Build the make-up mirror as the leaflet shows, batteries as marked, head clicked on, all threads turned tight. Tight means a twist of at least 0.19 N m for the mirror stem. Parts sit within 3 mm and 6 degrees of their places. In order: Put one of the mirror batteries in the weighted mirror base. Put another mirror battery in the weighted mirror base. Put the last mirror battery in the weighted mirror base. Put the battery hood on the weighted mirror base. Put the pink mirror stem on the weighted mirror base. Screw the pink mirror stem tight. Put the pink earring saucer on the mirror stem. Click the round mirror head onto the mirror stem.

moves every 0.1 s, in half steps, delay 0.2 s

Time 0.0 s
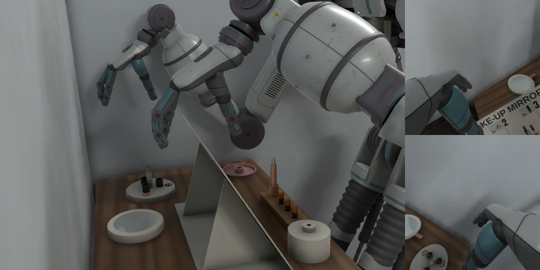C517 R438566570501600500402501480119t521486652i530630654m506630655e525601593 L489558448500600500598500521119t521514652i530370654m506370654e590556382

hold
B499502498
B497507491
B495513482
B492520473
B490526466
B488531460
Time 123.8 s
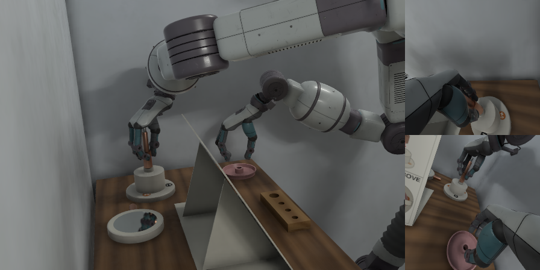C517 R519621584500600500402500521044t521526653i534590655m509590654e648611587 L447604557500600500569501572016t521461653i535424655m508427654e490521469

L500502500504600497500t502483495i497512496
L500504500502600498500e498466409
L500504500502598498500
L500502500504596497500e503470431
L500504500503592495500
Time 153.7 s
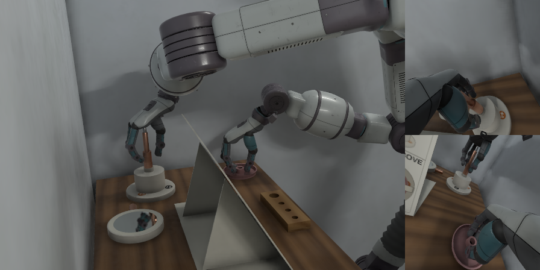C517 R520632584501600499402501521022t522534653i534576654m509577654e654610585 L448605557499600500581501558044t521474653i534410654m509410654e489521464

R496482499500498502500t501509498i499494498m500496499 L500488500498498500500
R491456497499496504500t501510498 L500468502498496498500
R474430492496494511500t501511497 L499442504
R453414483491490520500t501512497i499493498m500495498 L500422502500498500500e493456497
R433406476490488526500t501513497 L500410500e493446493
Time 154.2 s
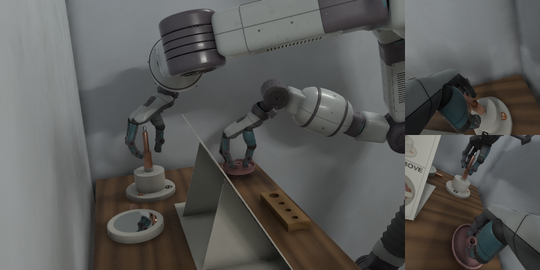C517 R518626584498600499402499520019t521536653i534575654m509577654e653610587 L448600558500600499580501559044t521474653i534410654m509410654e489519465

R423406472492486526500t502514497i498492498m500494498 L500408500e493446493
R416414469495486521500t502515496i498491497 L500430488500514498500
R410416468497486517500 L499456470499534496500
R407418464498486512500 L499488441499552496500
R405420462501486508500 L500508421501562494500e503480364
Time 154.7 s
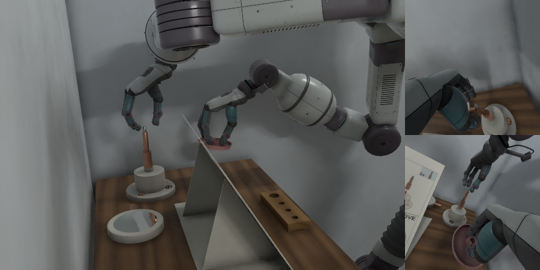C517 R498602577479597491402480509019t522537653i534575655m509576654e635612591 L448579556500600499584501554044t521474653i534410654m509410654e487507461

R401424461502484502500 L505524406503566493500e514486346
R399426461505484495500e337472509 L507528404505568493500e525494340
R397432464509484491500e330464486 L509532405505568495500e536500344
R399440461510484484500e331454480 L512534409505564495500e542504356
R401452461511482480500e340440489 L514536411505564495500e550506365
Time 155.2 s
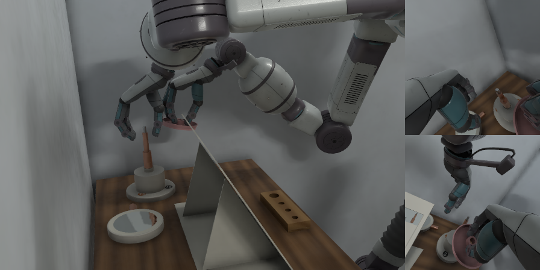C517 R472582567479597490403478495018t522537653i534575655m509576654e597609595 L449582535503600498600497499044t521474653i534410654m509410654e489502427

R405466464514482475500 L518536408506566497500e557504372
R427490473511486478500 L524540411506566499500e561502383
R457510483508492485500 L528536421504562501500e557498400
R483520493 L531532438505552503500e545498428
R498514500 L530524461503538504500
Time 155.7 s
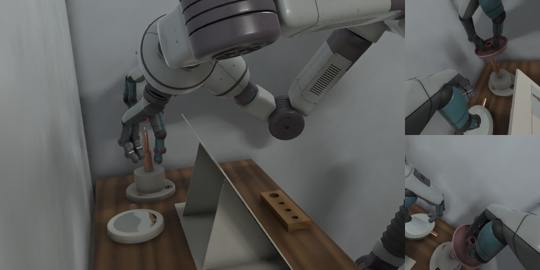C517 R450575558499600498402499479018t522537653i534575655m509576654e558594592 L454592512503600499583497444044t521474653i534410654m509410654e502503393

L521514480503522504500
R500500502500500500500 L509508494502510502500
hold
L500502498
hold
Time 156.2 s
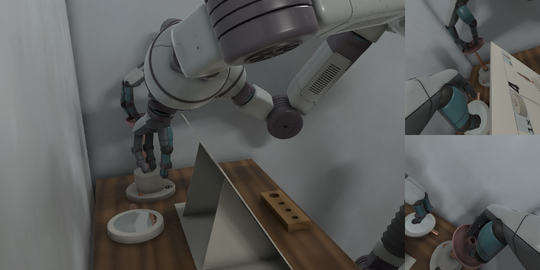C517 R449577558501600499402501478018t522537653i534575655m509576654e556593591 L459596505499600500566501425044t521474653i534410654m509410654e509503382

hold
hold
hold
hold
R500502500498500502500 Lt500504500i500496500m500496500
R500504500497500505500 Lt500508500i500493500m500492500
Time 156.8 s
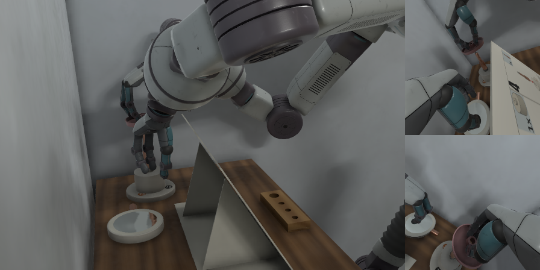C517 R449577558501600499402501478018t522537653i534575655m509576654e556593591 L459596504499600500566500425044t521474653i534410654m509410654e509503382

R500508500 Lt500510500i500490500m500490500
R500510500 Lt501511500i500489500m500489500
R500520500 Lt501511500i500489500m500489500
R500528498 Lt500512500i500489500m500489500
R500532498 Lt500512500i500489500m500489500
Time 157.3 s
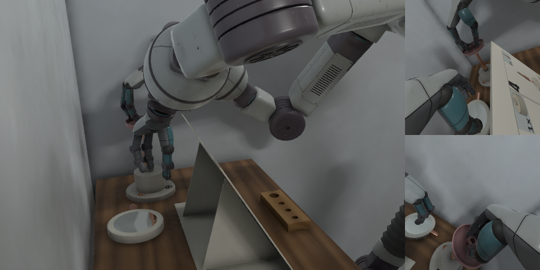C517 R449579558499600498402499478018t522537653i534575655m509576654e558594591 L459596504499600500566500425068t521486653i534397655m509398654e509503382

R500534500 Lt500511500i500489500m500489500
R502542502 Lt500511500i500489500m500489500
R502550500 Lt500511500i500490500m500489500
R502554500 Lt500511499m500489500
R500550500 Li499496500m500492500
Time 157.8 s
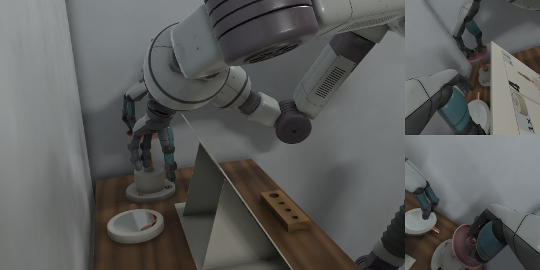C517 R449589558499600498402499478018t522537653i534575655m509577654e563597591 L459596504499600500566500425105t521504653i534379655m509380654e509503382

R500542500 Lt500504499i500495499
R500530500t502512497
R502516500t502510498i499492498m499495498
Ri499493498m499496498
hold
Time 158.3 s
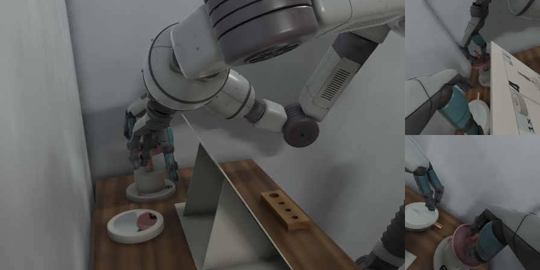C517 R449599558499600498402499478019t522537653i534575655m509576654e569601591 L459596504499600500566500425119t521514652i534370654m509370654e509503382

Rt501512497i498491497m500495498
R500500500t502514496i498490497m500494498
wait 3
Rt501511497i498492497m500495498
R500502500500502500500t500505499i499497499m500498499
Rt500499500i500501500m500501500
R500502500500502500500
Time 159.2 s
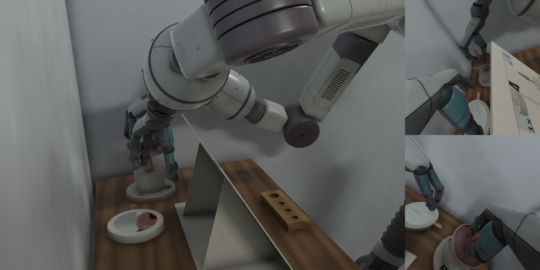C517 R449599558499600498402499479019t522537653i534575655m508576654e569601591 L459596504499600500566500425119t521514652i534370654m509370654e509503382

R500502500m500501500
Rt500499500i500501500m500501500
Rt500498500i500502500m500502500
Rt500493500i500508500m500507500
Rt500491500i500510499m500507500
R500500500t500490500i500507499
Ri500502500m501502500
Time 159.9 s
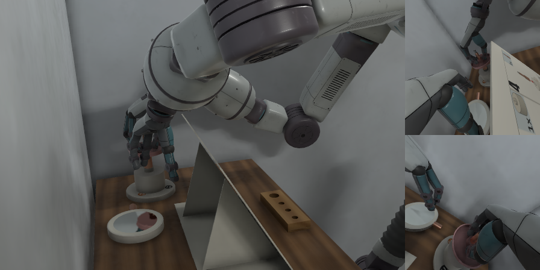C517 R449599558499600498402499480026t522534653i534580655m508581654e569601590 L459596504500600500566500425119t521514652i534370654m509370654e509503382

R500498500t500495500
hold
Rt500500501
Rt500504500
Rt500503500i500503500m500504500
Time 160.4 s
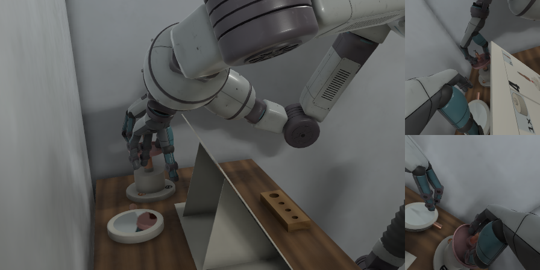C517 R449599558499600498402499480042t521524653i534586655m509586654e569601590 L459596504499600500566500425119t521514652i534370654m509370654e509503382

R500488500500498500500t500501500i500504500
R502468502m500504500
R502442502500498500500
R502422502
R505410503498500500500
